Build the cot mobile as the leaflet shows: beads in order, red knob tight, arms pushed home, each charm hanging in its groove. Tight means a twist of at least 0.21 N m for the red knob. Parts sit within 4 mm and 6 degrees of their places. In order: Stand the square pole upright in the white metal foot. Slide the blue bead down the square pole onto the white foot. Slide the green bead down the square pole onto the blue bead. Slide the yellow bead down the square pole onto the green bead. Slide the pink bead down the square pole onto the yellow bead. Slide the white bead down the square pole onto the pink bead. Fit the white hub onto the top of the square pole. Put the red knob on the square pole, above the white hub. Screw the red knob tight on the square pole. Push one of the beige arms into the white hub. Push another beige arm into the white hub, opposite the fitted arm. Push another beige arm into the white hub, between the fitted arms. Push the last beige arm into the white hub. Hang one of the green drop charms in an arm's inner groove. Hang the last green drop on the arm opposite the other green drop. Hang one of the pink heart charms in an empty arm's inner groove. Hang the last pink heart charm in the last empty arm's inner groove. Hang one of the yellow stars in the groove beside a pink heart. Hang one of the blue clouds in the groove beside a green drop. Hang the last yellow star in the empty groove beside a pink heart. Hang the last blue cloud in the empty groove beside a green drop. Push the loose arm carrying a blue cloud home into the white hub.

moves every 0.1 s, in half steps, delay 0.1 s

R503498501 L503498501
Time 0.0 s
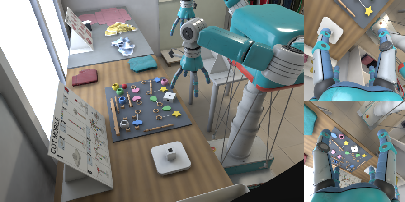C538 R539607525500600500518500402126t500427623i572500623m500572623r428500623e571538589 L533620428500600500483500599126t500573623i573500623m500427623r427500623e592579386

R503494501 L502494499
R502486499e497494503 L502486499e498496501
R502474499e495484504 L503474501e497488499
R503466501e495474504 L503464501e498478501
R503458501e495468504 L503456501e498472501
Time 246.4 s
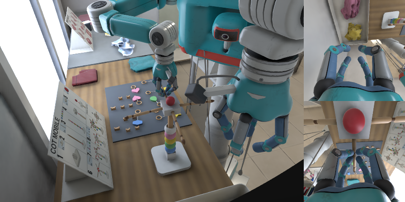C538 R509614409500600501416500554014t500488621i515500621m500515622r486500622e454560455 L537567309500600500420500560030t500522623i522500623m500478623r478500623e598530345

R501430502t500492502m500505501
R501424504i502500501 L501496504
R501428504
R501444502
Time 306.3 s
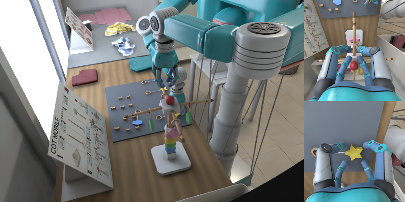C538 R524685459501600499587499450059t500464623i536500623m500536623r464500623e492594514 L508605409499600503556499583024t500519623i518500623m500482623r482500623e554549352

hold
hold
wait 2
Rt500504500i496500500m500496500r504500500
Rt500512500i488500500m500488500r511500500
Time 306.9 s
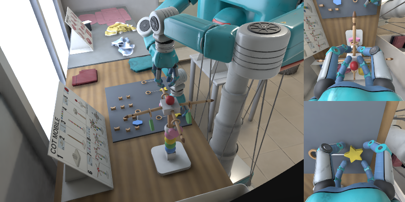C538 R524686459501600499587499451059t500464623i536500623m500536623r464500623e493596514 L508604409499600503556499583024t500519623i518500623m500482623r482500623e554549352

Rt500512500
Rt500511500i489500500m500489500r511500500
Rt500503500i498500500m500499500r505500500
Rt500503498i496500498m500496498r502500499
Rt500506497i491500496m500491496r507500497
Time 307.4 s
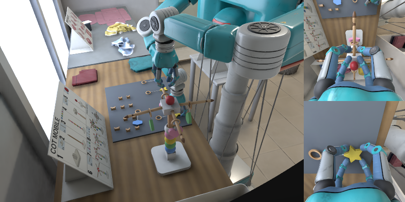C538 R524686459501600499587499451042t500473624i528500624m500528624r473500624e493595514 L508604410499600503556499583024t500519623i518500623m500482623r482500623e554549352

Rt500510496i485500494m500485494r512500495
Rt500510496m500485495r513500495
hold
hold
R500480500t500509497 L505502520508492504500
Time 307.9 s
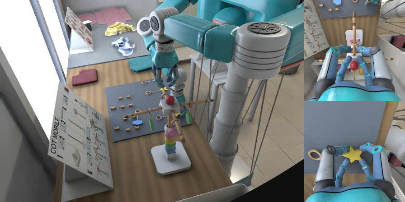C538 R524686459501600499587499451039t500475623i527500623m500527623r474500622e493596514 L508605410499600503556499583024t500519623i518500623m500482623r482500623e554549352

R499460503497498499500 L506506542513486506500
R493442504492484496500 L511510568520478510500
R486434509485470494500e463444528 L512514591528470514500
R480444511480460492500 L515518607534466518500
